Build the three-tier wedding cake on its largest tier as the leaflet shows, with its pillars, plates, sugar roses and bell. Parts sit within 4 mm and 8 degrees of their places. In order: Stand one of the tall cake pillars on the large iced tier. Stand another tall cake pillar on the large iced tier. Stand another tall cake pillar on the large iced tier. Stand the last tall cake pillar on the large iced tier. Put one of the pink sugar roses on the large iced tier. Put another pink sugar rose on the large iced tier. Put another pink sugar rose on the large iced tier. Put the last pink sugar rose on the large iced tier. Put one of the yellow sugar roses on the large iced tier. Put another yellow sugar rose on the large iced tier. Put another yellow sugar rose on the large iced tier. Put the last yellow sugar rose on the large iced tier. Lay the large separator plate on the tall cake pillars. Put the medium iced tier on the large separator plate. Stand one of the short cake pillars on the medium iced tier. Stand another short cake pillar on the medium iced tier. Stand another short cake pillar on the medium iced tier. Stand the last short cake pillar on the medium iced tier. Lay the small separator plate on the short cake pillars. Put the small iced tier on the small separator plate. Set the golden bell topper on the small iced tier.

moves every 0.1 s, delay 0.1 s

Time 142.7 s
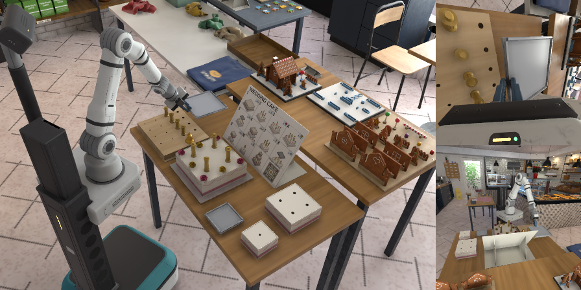C541 R464802662552580529570440539011e404679599

R490487481501515499500
R490485477500517499500
R492484474500518500500
R495483472500519500500
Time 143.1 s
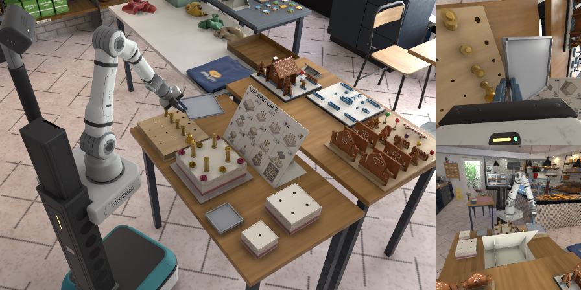C541 R460797654557580518577440524011e399676594

R499483472500520499500
R502484471500520499500
R506484470500520499500
R509483470500519499500
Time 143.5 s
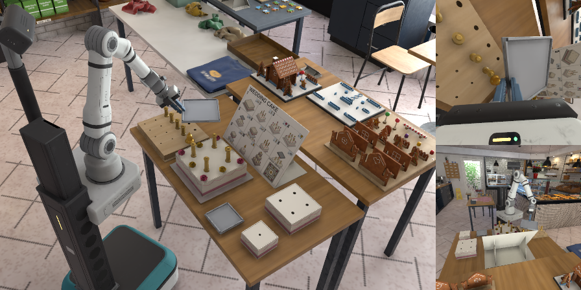C541 R458790642559580501580441501011e394673588

R513483469500520499500
R516483469500520499500
R519484468499520499500
R519485469499519499500
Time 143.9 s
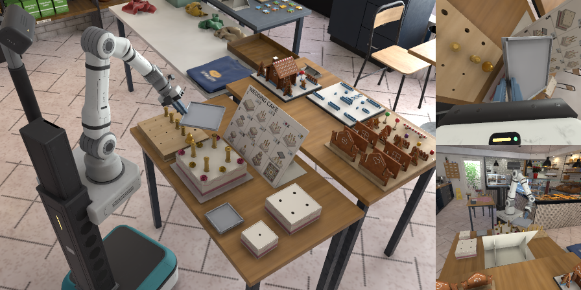C541 R463784629557581484577441477011e393671582

R518486472500519499500
R516488475500520499500
R514490479499519499500
R512493482499517499500
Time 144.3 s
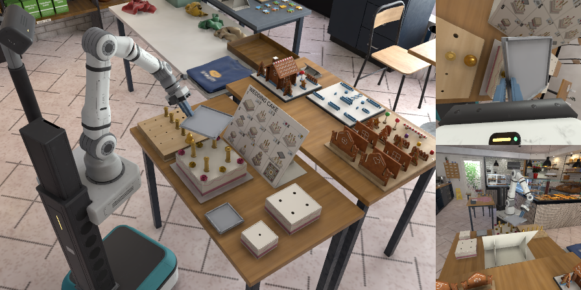C541 R470778617550581469568441456011e395671580

R509494485499515499500
R506495488500513500500
R505496491500510500500
R504497492499508499500
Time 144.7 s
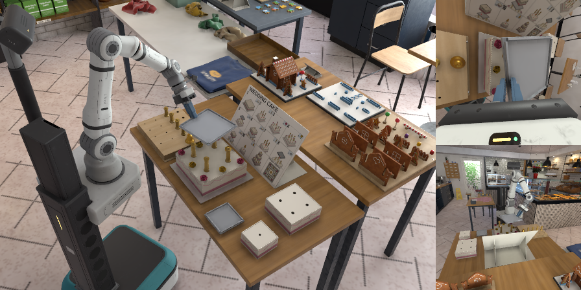C541 R474776611541581458556441442011e399672581

R507497488499506499500
R511498485499505499500
R512500482499506499500
R510503484499507499500
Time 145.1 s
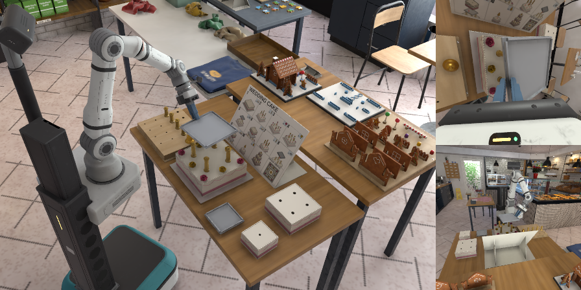C541 R477775606537581454550441437011e401672581

R506507490499506500500
R503510495500505500500
R501513498
R500514499
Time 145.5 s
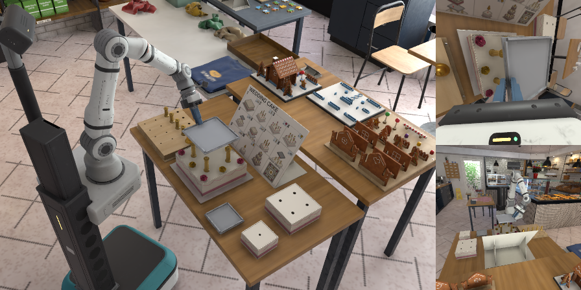C541 R480778601533581451545441433011e405673582

R499510500
R499505500
hold
R500500500
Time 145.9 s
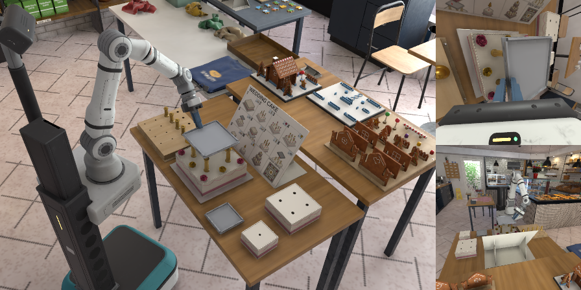C541 R479783601532581451544441432011e407674584

hold
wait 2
R500504500
R500509499499501500500
R500512499
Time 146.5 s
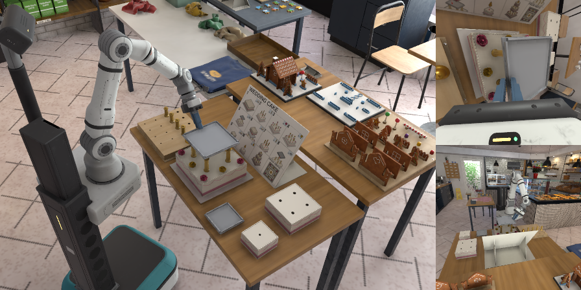C541 R479784601532581450544441432011e407675584

R500512499500501499500
R500512500
R500509500
R500505500
